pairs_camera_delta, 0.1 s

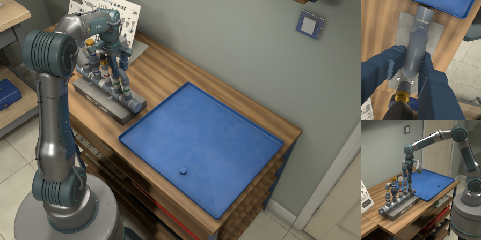R -252 -188 1402, 0 62 78, -65 59 -48, 25. Base. Camera 1209, 1 -63 -78

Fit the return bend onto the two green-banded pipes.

position x=+0 y=+5 z=+5 rotation rx=-0.3 ry=-0.1 rz=+0.1 grip=-25 | base forward=+0 left=+0 turn_left=+0.0
